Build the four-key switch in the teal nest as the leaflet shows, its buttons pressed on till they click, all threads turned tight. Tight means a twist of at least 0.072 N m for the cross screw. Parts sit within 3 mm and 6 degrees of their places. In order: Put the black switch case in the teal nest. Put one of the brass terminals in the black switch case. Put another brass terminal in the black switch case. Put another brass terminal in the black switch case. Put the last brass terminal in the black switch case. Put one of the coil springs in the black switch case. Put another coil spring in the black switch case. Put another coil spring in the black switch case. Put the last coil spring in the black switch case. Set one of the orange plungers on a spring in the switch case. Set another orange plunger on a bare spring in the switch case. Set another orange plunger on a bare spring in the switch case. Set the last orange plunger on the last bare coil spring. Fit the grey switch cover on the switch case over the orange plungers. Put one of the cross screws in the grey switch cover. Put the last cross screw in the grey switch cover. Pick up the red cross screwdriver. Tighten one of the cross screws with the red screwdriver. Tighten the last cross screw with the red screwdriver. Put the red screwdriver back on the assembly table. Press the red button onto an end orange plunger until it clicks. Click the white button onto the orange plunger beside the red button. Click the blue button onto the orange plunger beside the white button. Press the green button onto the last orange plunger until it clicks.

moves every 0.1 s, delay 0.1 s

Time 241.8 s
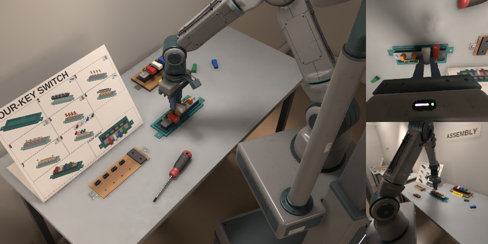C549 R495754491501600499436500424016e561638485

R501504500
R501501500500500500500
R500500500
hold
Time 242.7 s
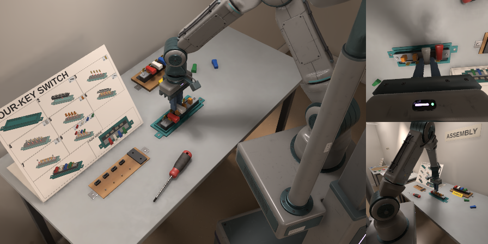C549 R496757492501600499434500425016e560639486

R500504500
R500506500
R500506500
R500506499
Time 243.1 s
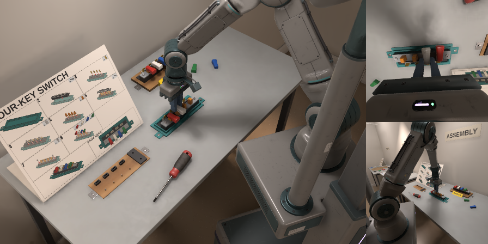C549 R496759492501600499435500424016e559640487

R500505499
hold
hold
hold
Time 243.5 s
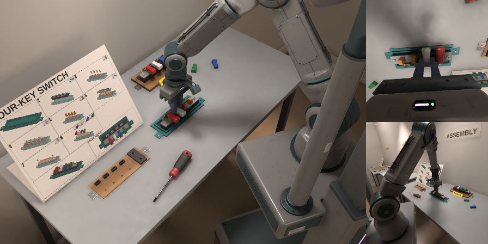C549 R496761491501600499435500424016e558641487

R500502500
R500506500
R500508501
R501510501
R501511500
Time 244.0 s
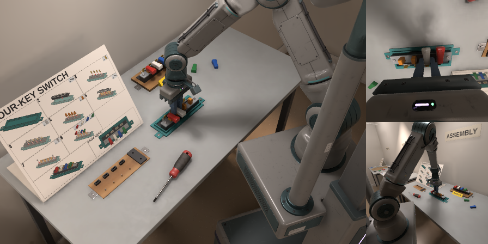C549 R496761491500600499435500424016e557641487

hold
hold
R500504500
R500499500500500500510
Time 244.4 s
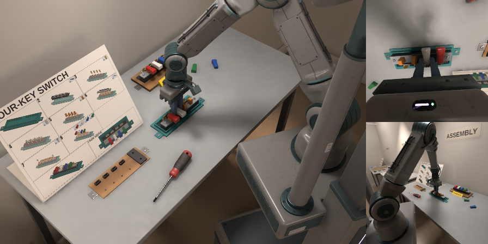C549 R496761491500600499435500424016e557641487

R500498500500500500507
hold
hold
R500499500
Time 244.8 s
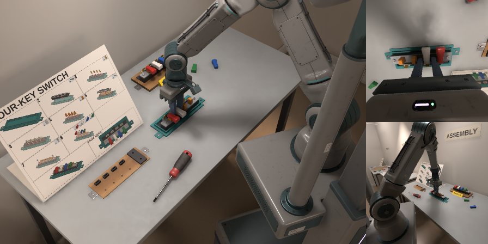C549 R496761491501600499435500424023e558641487

R500493500
R502486503500498500500
R508479514500489500500
R515478528500478501507
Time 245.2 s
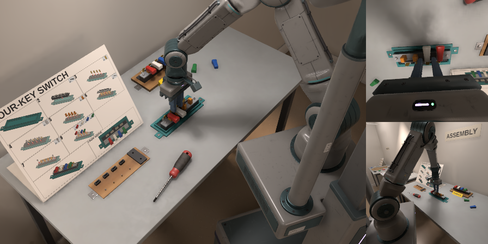C549 R496757492501600499437500422023e559639486

R522486540500466500500e531499524
R525496546500458500500e531506531
R525503546500454500500e529511533
R523504543500453500500e528513531
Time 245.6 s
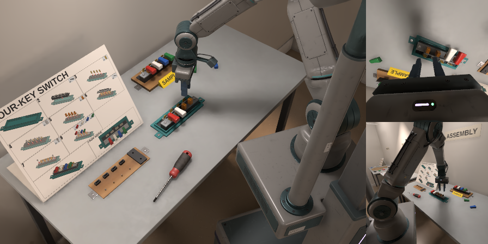C549 R505752508500600499482499402030e571638494

R522504540500453500500
R521504539500453500500
R521504537500453500500
R520504537500453500500
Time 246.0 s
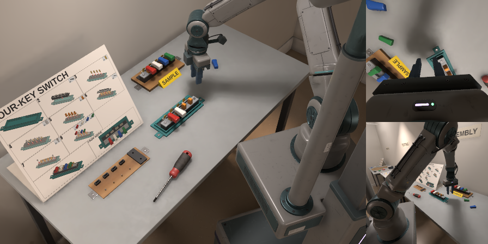C549 R514754524500600498546499411030e582644506

R520504538501453500500
R522504540501453500500e529523524
R523504542500452500500
R524505545500453500500
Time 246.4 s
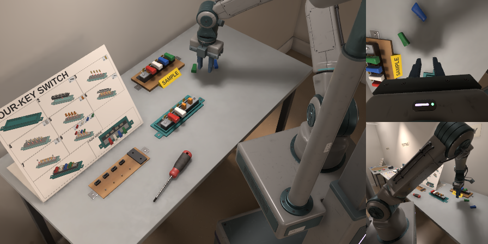C549 R523755540500600499591499459030e594652516

R524509544500458500500
R523511541501465500500
R516513529500477500500
R508512515500489500500
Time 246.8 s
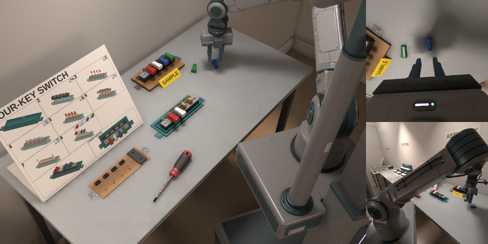C549 R532759557500600499599500513030e604663524

R502508504500496500500
R501503501
hold
R500500500
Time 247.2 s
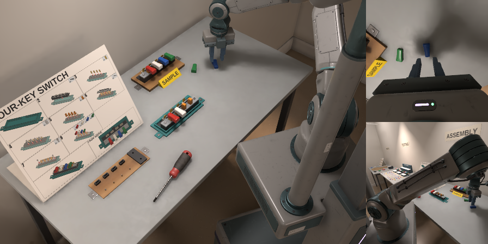C549 R534762559500600499598500519030e605667526

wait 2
R501508501
R501516502
R501521501
R500520500
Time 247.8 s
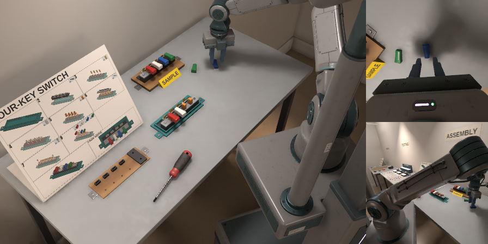C549 R534765560500600499598500519030e605668527

R500515499e500510505
R500510500
hold
R500502500
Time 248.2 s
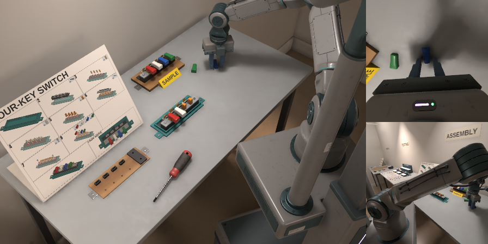C549 R534771560500600499598500519030e605672529

hold
R500500500501500500470
R500500500
hold
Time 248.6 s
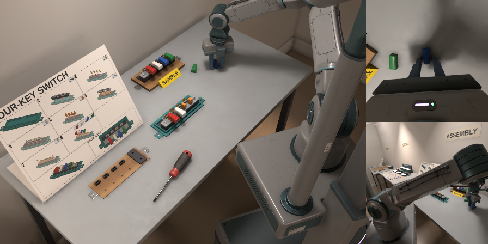C549 R534772560500600499598500519028e604672529

hold
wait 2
R500494499500502500500
R498487496500505500500
R492480484500515500500
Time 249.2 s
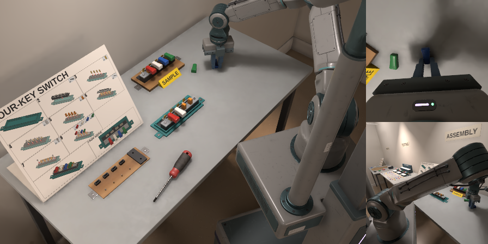C549 R534770560500600500599500517016e604671528

R485478472500526500500
R481481463500536500500
R480487460499543500500
R481491461499546500500e477476482
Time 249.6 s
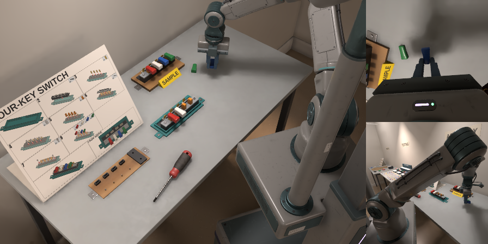C549 R528762548500600500598500478016e600662523

R481492463500546500500e477478481
R482492465500546500500
R482493466500546500500
R482493467500546500500
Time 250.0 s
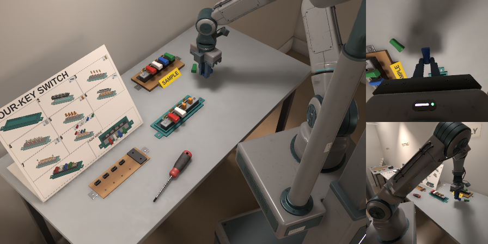C549 R520759533500600500564499423016e590652515

R483493467500546500500
R483493466500546500500
R482493464500546500500
R480492462500546500500
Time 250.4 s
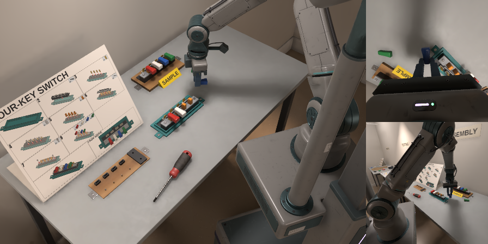C549 R513757520501600500504500400016e579644505

R480493461500545500500
R480495460500540501500
R480499462500534501500e480494479
R486504472499523500500
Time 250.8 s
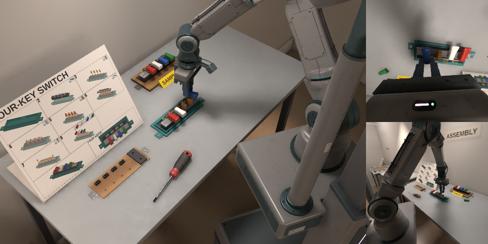C549 R504755504500600500447500415016e569638492

R493508485499512500500
R498506495
R499503498
R499501499500500500500
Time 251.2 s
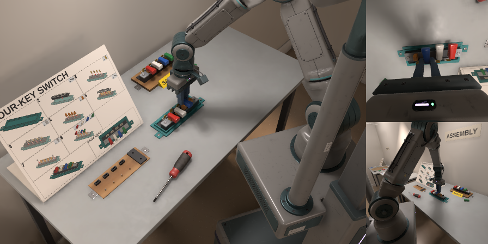C549 R501757498500600499434500425016e564638490

R500500500
hold
hold
hold
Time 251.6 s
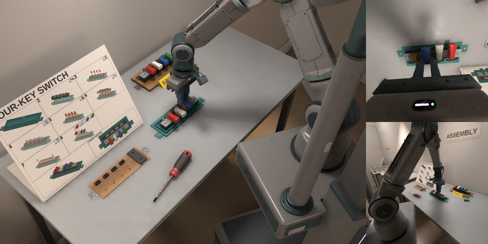C549 R501757498501600499434500425016e564638490

hold
R500501500
R500503500
R500505500
R500506500
R501506500
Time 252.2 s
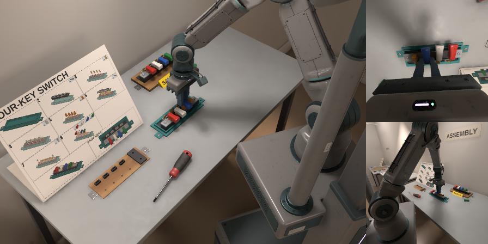C549 R501758498501600499434500425016e564639490

R501505500
R500505500
hold
hold
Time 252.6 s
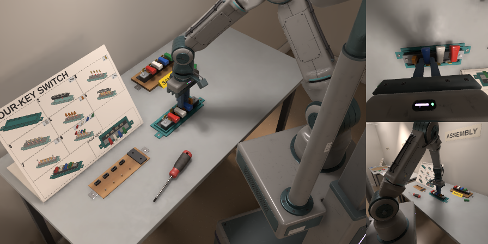C549 R501760498501600499434500425016e563640490

hold
R500504500
R500507500
R500509500
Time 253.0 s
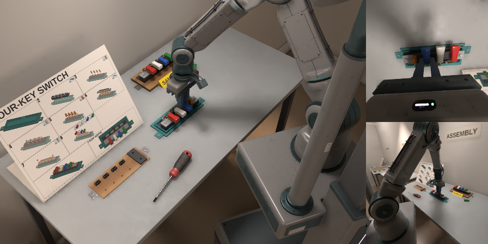C549 R501761498501600499434500425016e562640491

R500512500
R501512500
R500512501
R500511501
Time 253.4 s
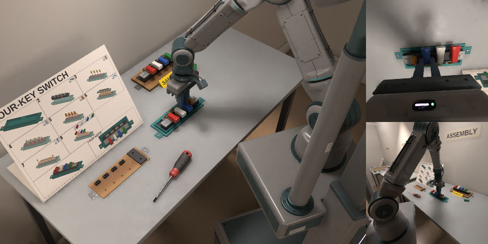C549 R501761498501600499434500425016e562640491

hold
hold
R500504500
R500499500500500500510
R500498500500500500507
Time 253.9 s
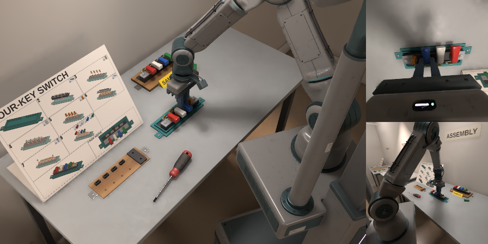C549 R501761498501600499434500425016e562640491

R500497500
R500492500
R501485503501501500500
R503479517501506500500
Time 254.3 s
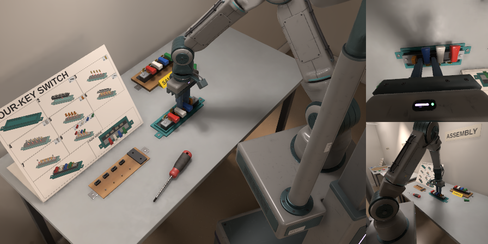C549 R501760498501600499434500425023e563640490

R506479534500512500507
R509488553499521500500
R511498564500528500500
R512505569500533500500
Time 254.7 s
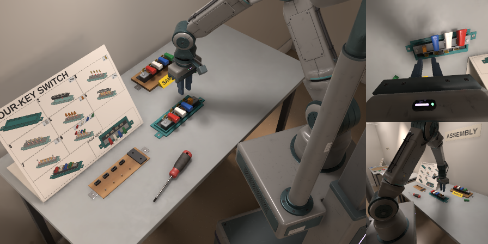C549 R503753510501600499423500436023e567638491

R512508570500535500500e502519525
R513508570500536500500e501521526
R513508568501534500500e499523525
R511510562501528500500
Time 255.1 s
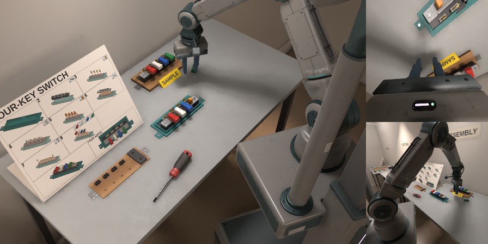C549 R509755538500600498402500480030e568645501

R509513553501521500500
R505514535501512500500
R503512518501505500500
R501507506
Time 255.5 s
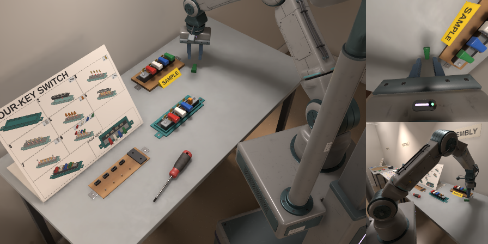C549 R513760560500600499401501512030e567655510

R500503502
R500501500500500501500
hold
hold
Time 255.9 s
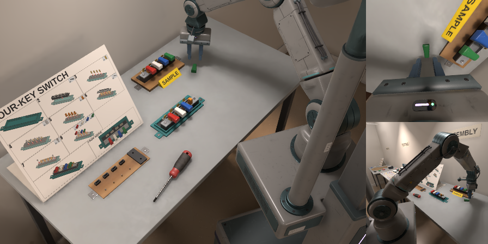C549 R513762562500600499401500513030e567657511

hold
R500508500500501499500
R501517501
R501522501500501500500
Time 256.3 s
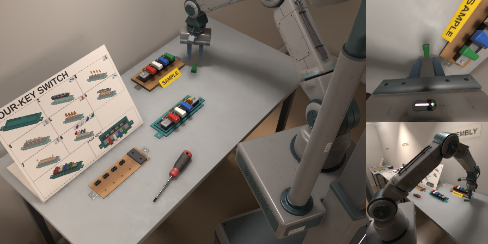C549 R513763562500600499401500513030e567657511

R500520500
R500514499
R500509500
R500504501
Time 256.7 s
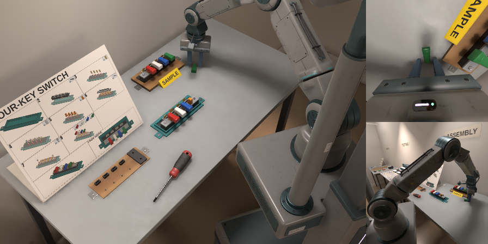C549 R513771562500600499401500514030e565661513

R501502500
R500501500
hold
R500500500500500500470
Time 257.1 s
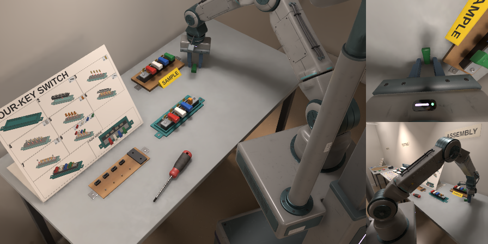C549 R513772562500600499401500514030e565661514

hold
hold
hold
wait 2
R500494499
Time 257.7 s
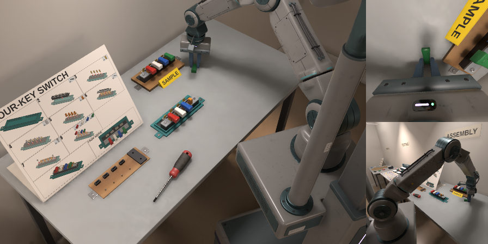C549 R513772562500600499401500514016e565661514

R500488496500498500500
R499480483500493500500
R497477469500486500500
R495478453500477500500
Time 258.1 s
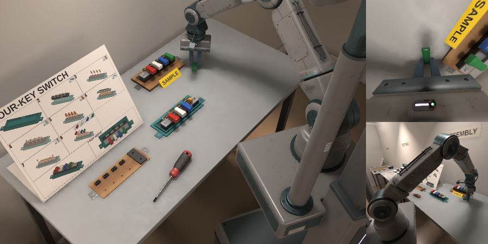C549 R513767557500600499400500508016e566658512

R494481443499471499500
R494484438499466499500e509474478
R494485437499464500500e509477480
R494487438500465500500e507479479
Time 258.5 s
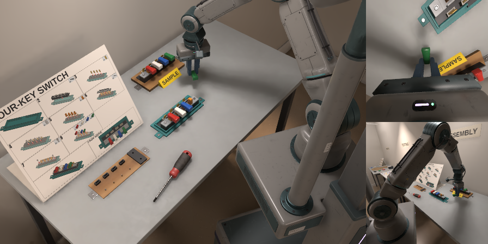C549 R510759534501600499406500466016e568646502

R494488439500467500500
R494492443499473500500
R495496453499481500500
R497502469499489500500
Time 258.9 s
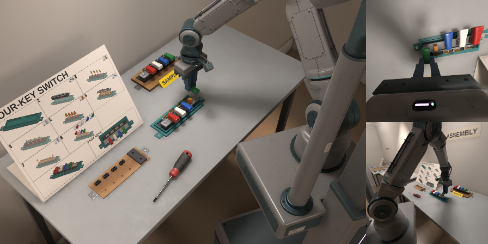C549 R508755510500600499429500430016e570638493

R498507484500495500500
R500506495
R500503499
hold
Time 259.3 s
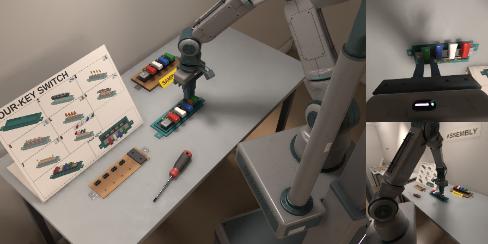C549 R507757504500600499434500425016e568637491

hold
R500500500
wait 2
R500501500
R500502500
R500503500
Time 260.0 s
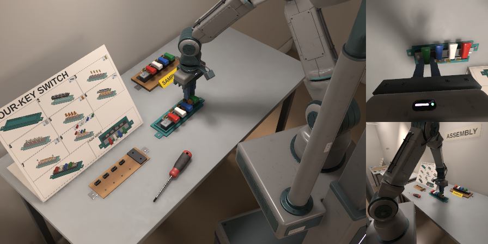C549 R507757504500600499434500425016e568637491

R500505500
R500506500
R500506500
R500506500
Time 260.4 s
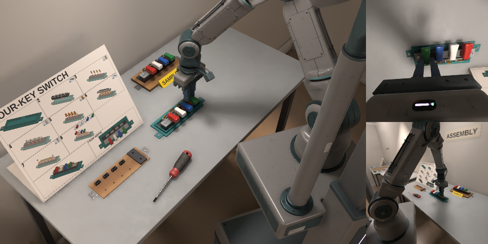C549 R507759504500600499434500425016e567638492

R500505500
hold
hold
hold
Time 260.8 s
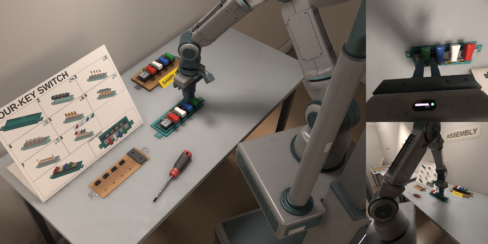C549 R507761504500600499434500425016e566639492

hold
R500503500
R500507500
R500509500
R501511500
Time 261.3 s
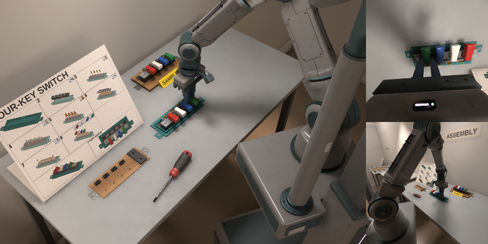C549 R507761504500600500434500425016e566639492

R501512500
hold
R500511501
hold
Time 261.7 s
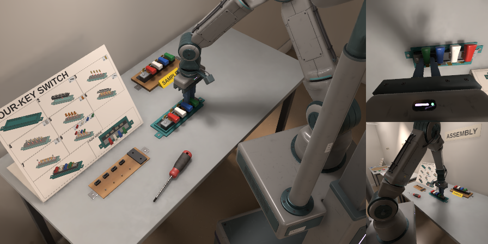C549 R507761504501600500434500425016e566640493

hold
R500505501
R500500501500500500510
R500499500500500500507
R500499500
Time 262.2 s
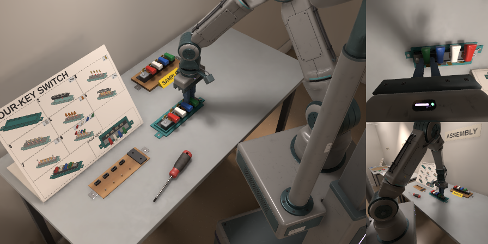C549 R507761504501600499434500425025e566640493

hold
R500498500
R500493500
R498487500
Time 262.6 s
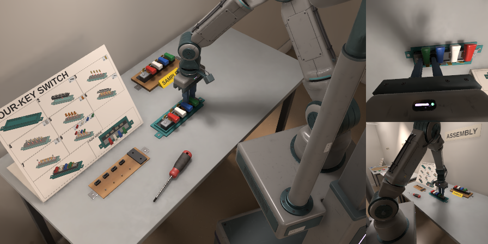C549 R507761504501600499434500425023e566639492

R489484500
R479485499
R477491498
R482498498
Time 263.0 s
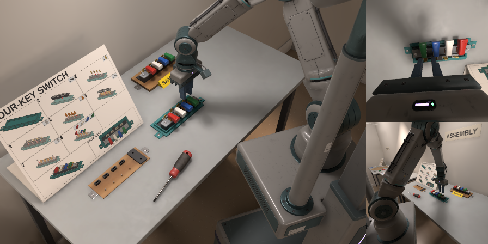C549 R503755504501600499434500425023e566638491

R491501499
R496500500
hold
hold
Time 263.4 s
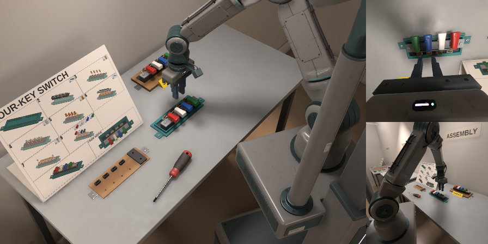C549 R498755504501600499434500425023e563640491

R500501500
hold
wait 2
R502502503500499500477
R505505506
